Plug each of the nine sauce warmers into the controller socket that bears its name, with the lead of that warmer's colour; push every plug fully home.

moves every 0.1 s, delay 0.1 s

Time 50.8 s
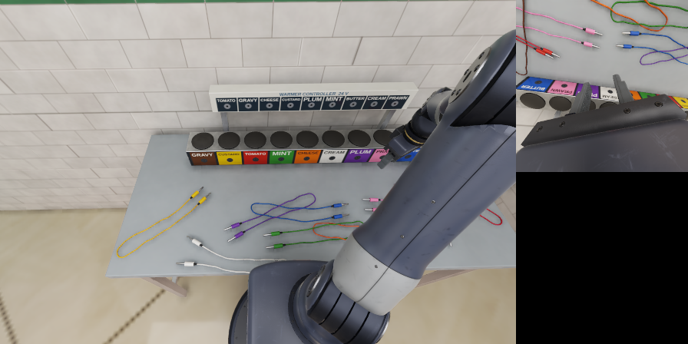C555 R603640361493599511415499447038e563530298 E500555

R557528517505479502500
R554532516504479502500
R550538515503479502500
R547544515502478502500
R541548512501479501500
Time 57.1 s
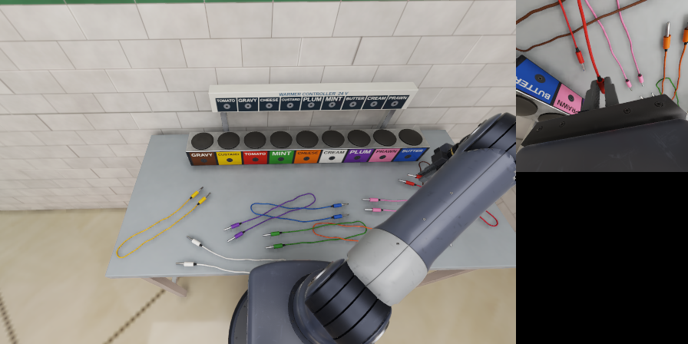C555 R644665365475597507474500403012e601569315 E500555

R467443491500500503500
R457450489500500502500
R452456488
R448461487
R444464487
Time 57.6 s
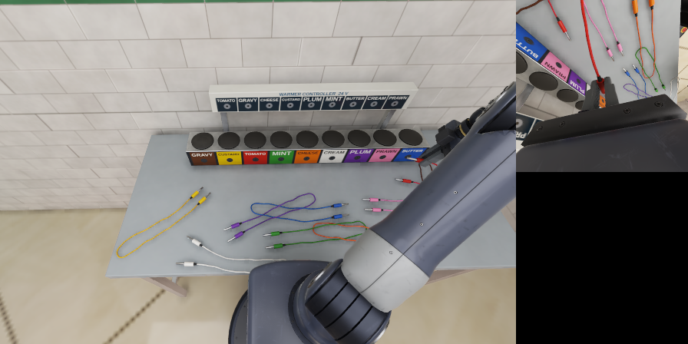C555 R624637360472596508474500404012e586545306 E500555

R443469488500501501500
R440473489500502501500
R438479491499503500500
R437484493500504500500
R435488494500504501500
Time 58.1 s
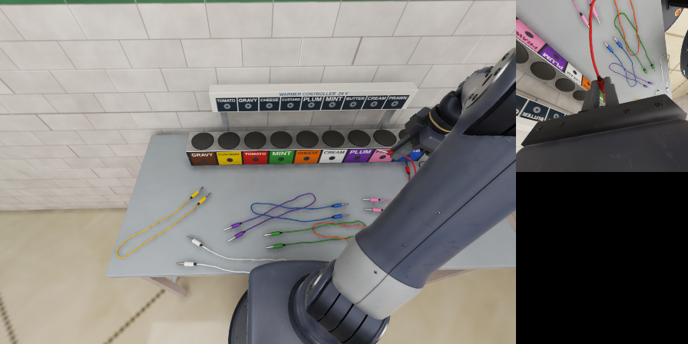C555 R588621354473596509469500405012e558526289 E500555

R433492495500505501500
R434497497500506501500
R435500498500506501500
R434501499500506501500
R433502499500506501500
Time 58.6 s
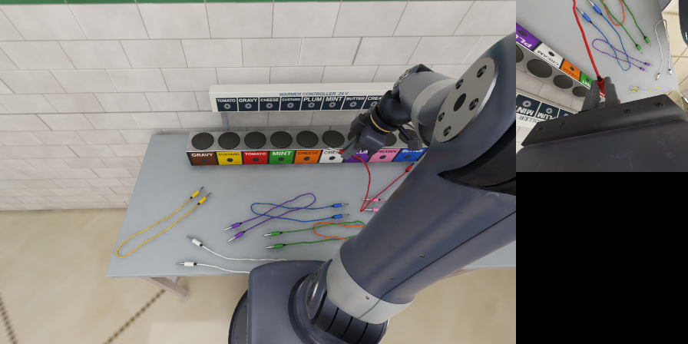C555 R556620352473596512461500408012e545521279 E500555

R433503499500506501500
R434503499500507501500
R434502499500507501500
R434502500500507500500
R434503503500508501500
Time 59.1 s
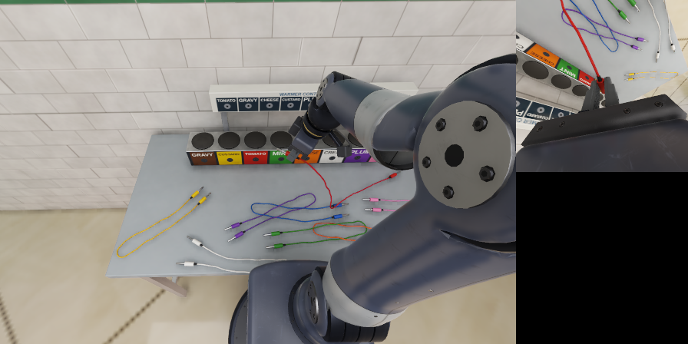C555 R520621352475596515449500414012e539520271 E500555

R435504508500510501500
R438506516500515501500
R442507526500520501500
R450508540500526501500
R459510551500531501500
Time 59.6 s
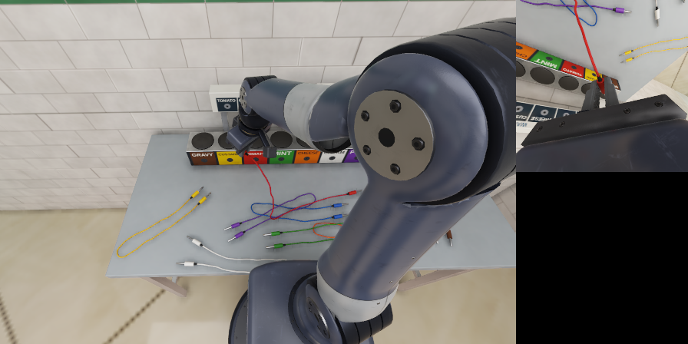C555 R487624360480596521428500431012e531522281 E500555

R470511559501534501500
R479512562501535500500
R484513562501533500500
R487515557501529500500
R493516544501518500500
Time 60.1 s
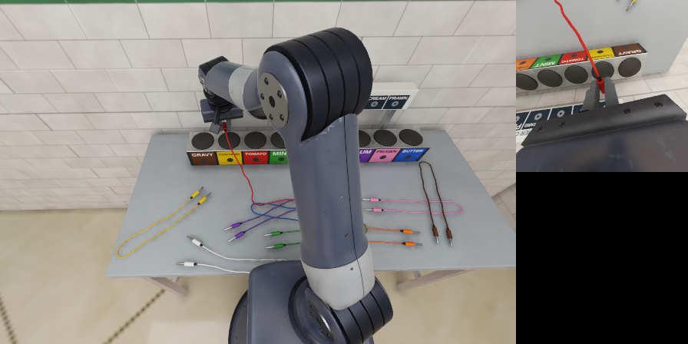C555 R474630391496596528401500485012e515534305 E500555

R497516530501508500500
R500510515
R501503505
hold
hold
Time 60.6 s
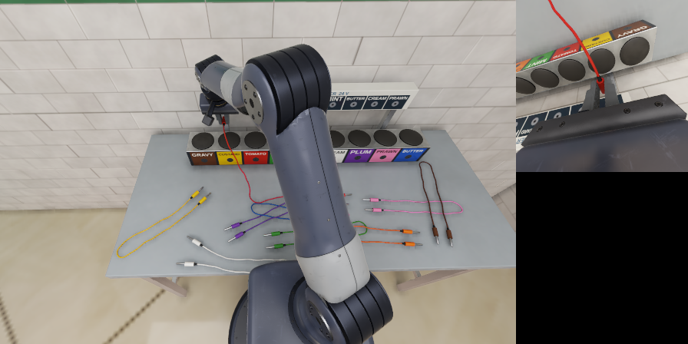C555 R472636402499596529400500497012e509543317 E500555

hold
hold
R502499499
R502498499
R502498499
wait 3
R502503506
R503507513500501501500
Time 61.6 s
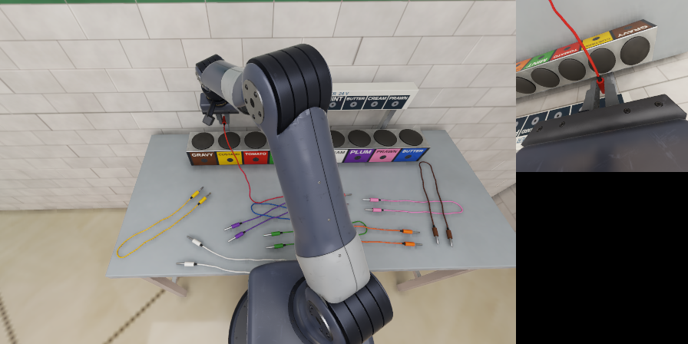C555 R472635402499596529400500497012e509543317 E500555

R503507517
R502505516
R502502513
R501500511
R501499510
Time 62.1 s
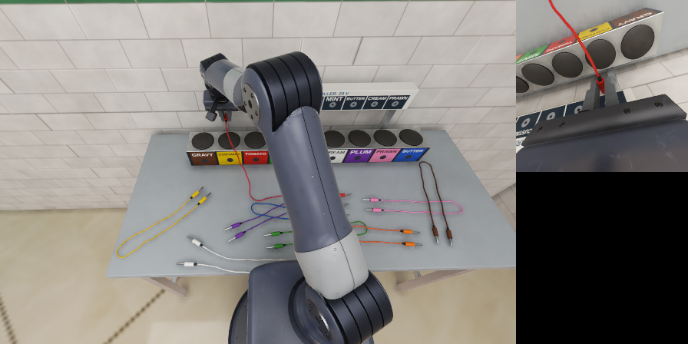C555 R473639410499596529400499498012e509549323 E500555

R501499509
R501499507501500500500
R501498506
R501498504
hold
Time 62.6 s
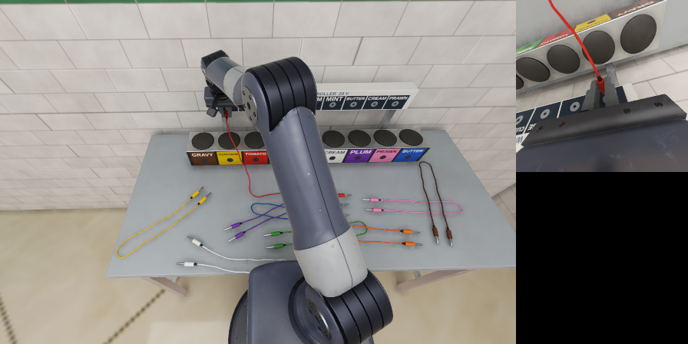C555 R473639414499596529400500497012e508552326 E500555

hold
hold
hold
hold
R501496502
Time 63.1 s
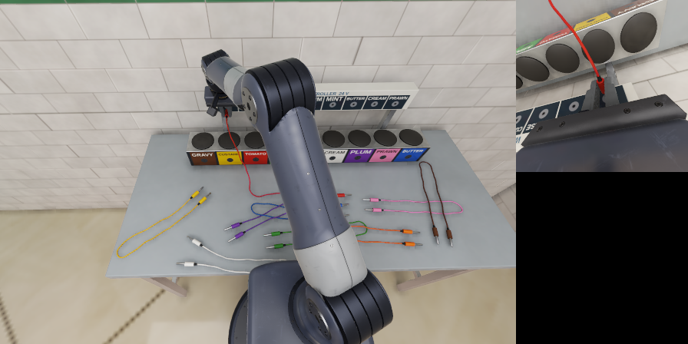C555 R473639415499596529400500497012e508553326 E500555

R501496504502500500500
hold
hold
hold
R501497503
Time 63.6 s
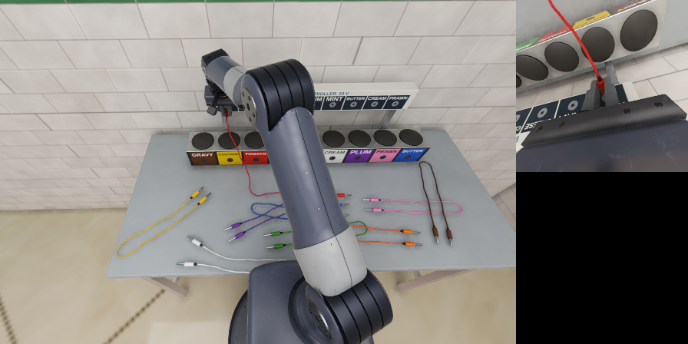C555 R473639416499596529400500497012e508553327 E500555

R501498506502500501500
R501498510503500501500
R501498511503500500500
R501498508
hold
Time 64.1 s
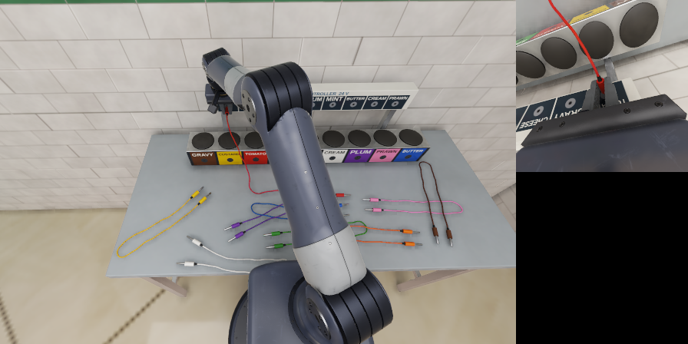C555 R473640419499595530400500497012e508555329 E500555

hold
hold
hold
hold
R501498509
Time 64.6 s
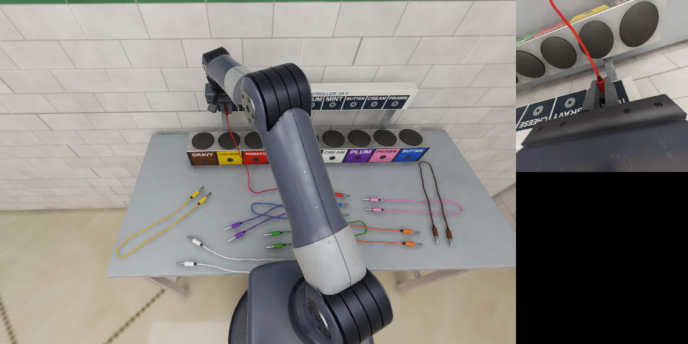C555 R473640419499595530400500497012e507556329 E500555

R500498512504500500500
R500498512505500501500
R501498511
hold
hold
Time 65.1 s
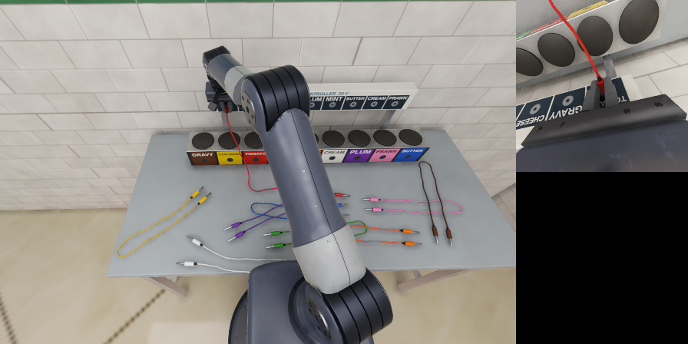C555 R473640422499595530400499497012e507558331 E500555

hold
R500498510
R500498511
R500498512
hold
R500498513
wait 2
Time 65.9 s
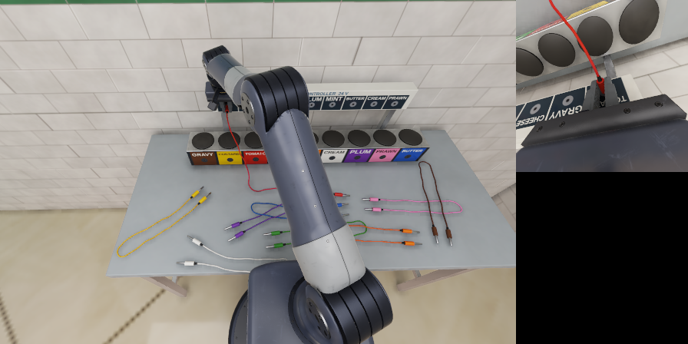C555 R473639422499596530400500498012e507558332 E500555

R501498507
R501498503505500500516
R501498502
hold
R501501498
R501497497
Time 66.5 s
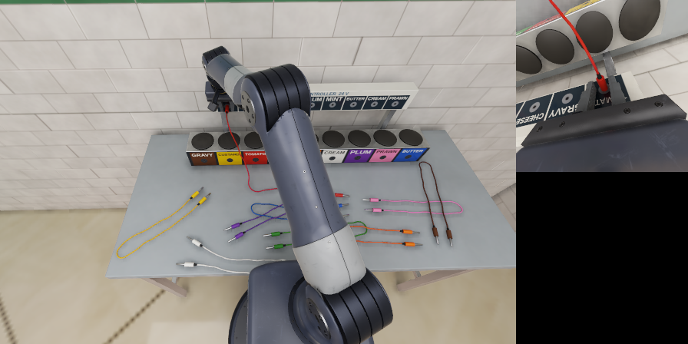C555 R473639422499594533400500498028e507557329 E500555

R501488494
R501478487
R502478471
R505484456500501501500
R515492448499506500500
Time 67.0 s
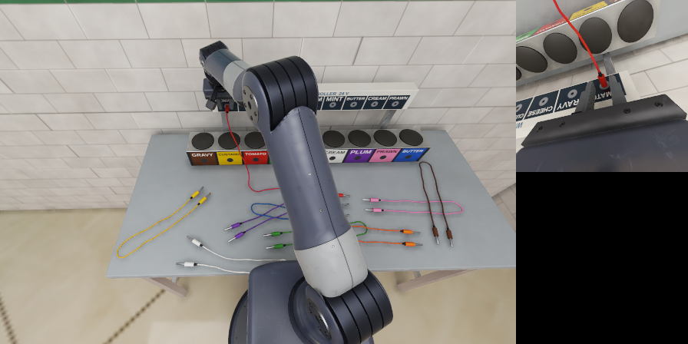C555 R473633416499594534400500498028e509549323 E500555

R527497448498511500500
R541503456497518500500
R552508464496524501500
R557511469495527501500
R559511470495527501500
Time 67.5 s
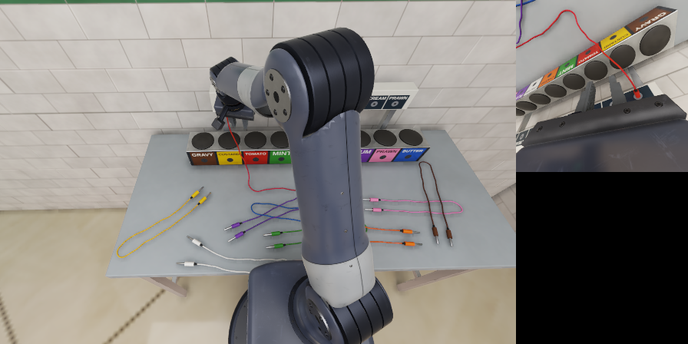C555 R489632391506595530403499523028e517534307 E500555

R557511471496526501500
R557511470496527502500
R556510470496527502500
R556510471497527502500
R556511471497527502500
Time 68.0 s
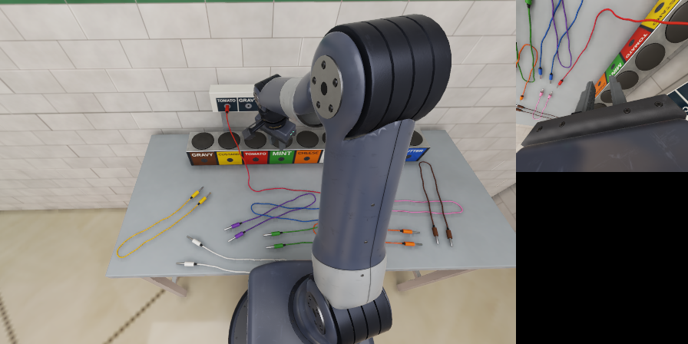C555 R523639373515598516430499571028e531528300 E500555

R555512471497527503500
R554515471498527502500
R553519472499527502500
R549523475499526501500
R545526476499524501500
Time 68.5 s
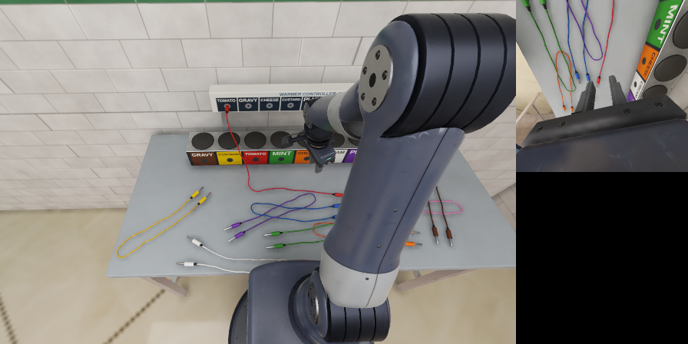C555 R549646359515599505469500595028e539526298 E500555

R534523482500519500500
R523517487500513500500
R511509494500506499500
R504502498500502499500
hold
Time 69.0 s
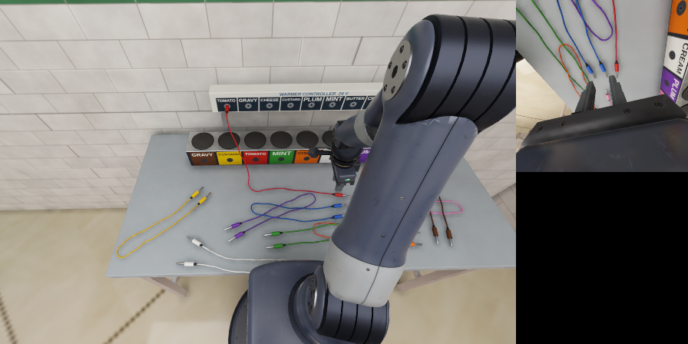C555 R565657351515599500500500600028e547529303 E500555

hold
hold
hold
R499500500
hold
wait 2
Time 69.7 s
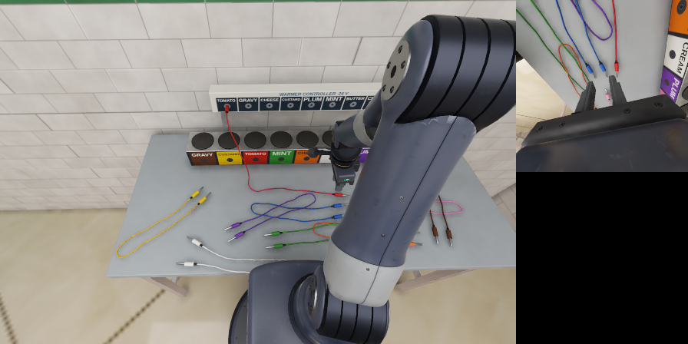C555 R565657351515599500500500600028e546529303 E500555

R507513505500502500500
R514528511500504500500
R522542518500506500500
R525548520500507500500
R522543517500506500500
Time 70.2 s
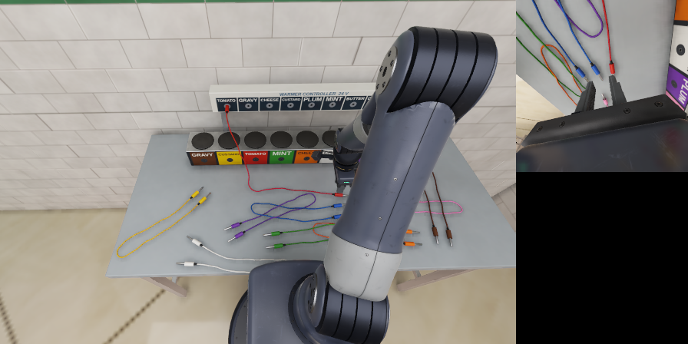C555 R572671357515599498507501600028e551536315 E500555

R516530512500504500500
R508515506501502500500
hold
R500499499
hold
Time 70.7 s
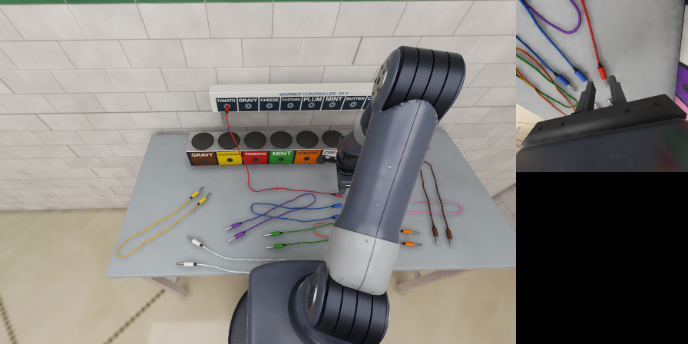C555 R577682361515599498512500599028e557548327 E500555

hold
hold
R500511500500501499500
R500523500500502499500
R501527500
R501523500
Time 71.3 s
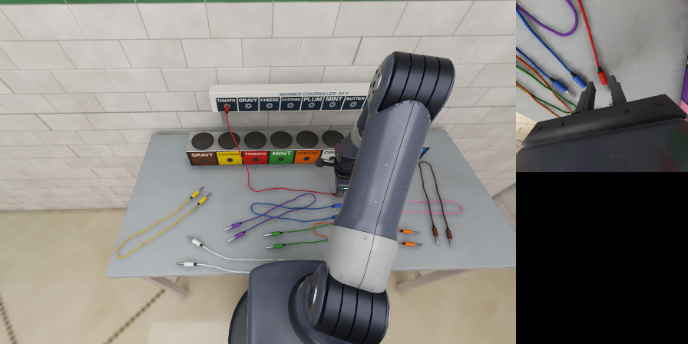C555 R577688361516599497514500599028e558551330 E500555

R500515499
R500508500
hold
hold
R500502499500501500472
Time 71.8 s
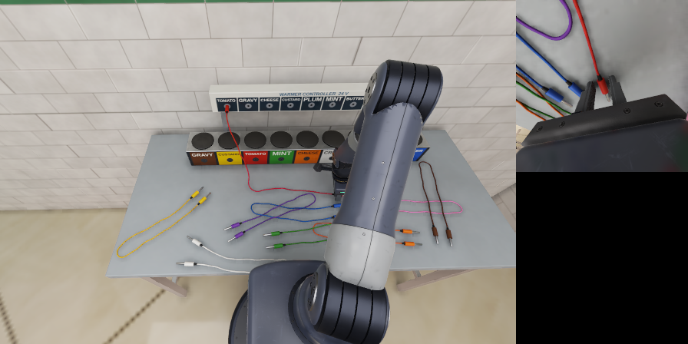C555 R578694362516599498514500599028e559557334 E500555

hold
R500502500500500500500
hold
hold
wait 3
R500489499
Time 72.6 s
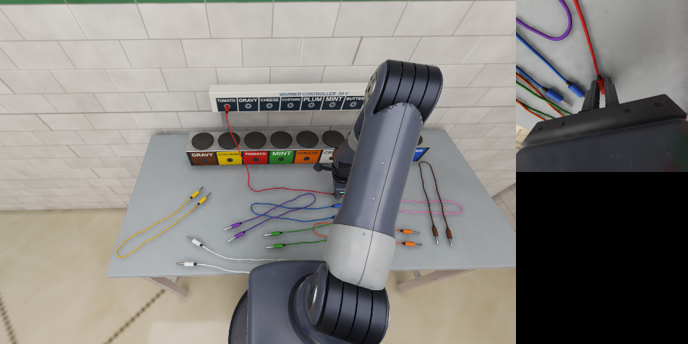C555 R577694362516599497514500599012e559557334 E500555

R500474499
R498462498500499500500
R493457495500496500500
R482454490500488500500
R470454484500481500500
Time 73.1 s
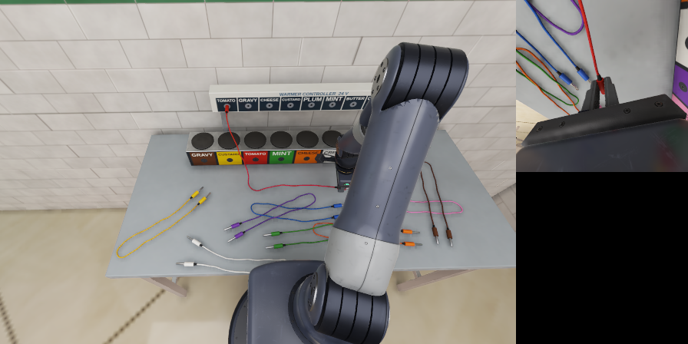C555 R575677360516599499509500600012e556546325 E500555

R458459483500475500500
R450468485500470500500
R444482491499466500500
R439494497499463501500
R437505503499464501500
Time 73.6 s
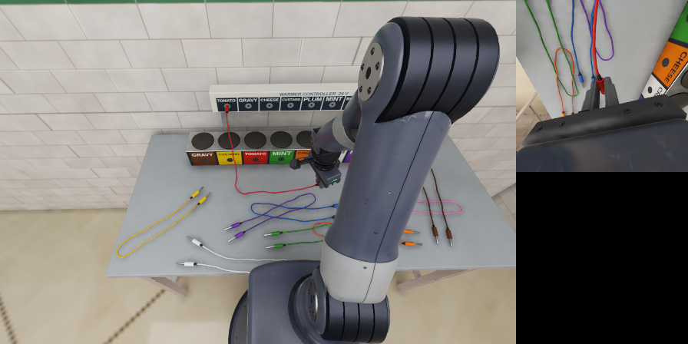C555 R550660354515599507456500590012e541530306 E500555

R438511507500464501500
R437516510500463501500
R439519513500464501500
R442523518500464501500
R446526524500463501500
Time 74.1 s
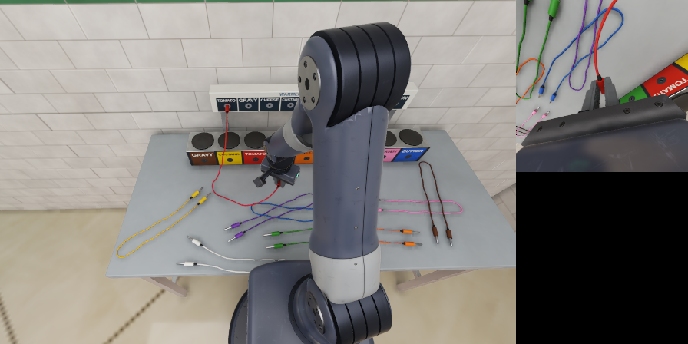C555 R517667359507599514410501543012e526534311 E500555

R456528531500468501500
R469529534500475501500
R483525530500484500500
R493519523501493500500
R498510513
